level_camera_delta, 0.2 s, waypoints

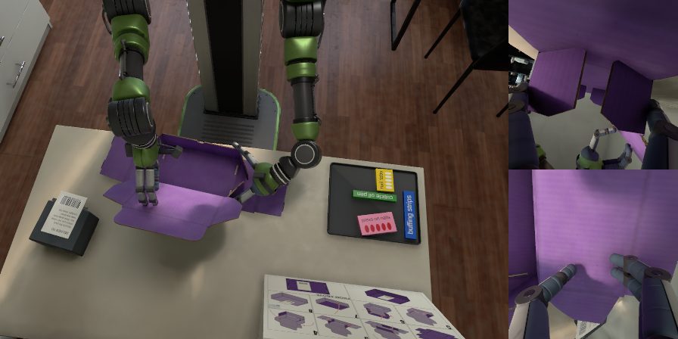R -231 879 310, 1 79 -62, 2 -62 -79, 48, tips 0 -33 146, 12 32 147, -12 33 147. L -48 986 394, -85 48 23, -18 14 -97, 126, tips 0 83 141, 12 -90 139, -12 -94 136. Base. Camera 1034, 2 92 39, 100 -2 0

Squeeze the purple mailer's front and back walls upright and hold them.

R506486529500500500501t500500500i500500500m500503501 L499503502500501500500t500478508i500521510m500508505
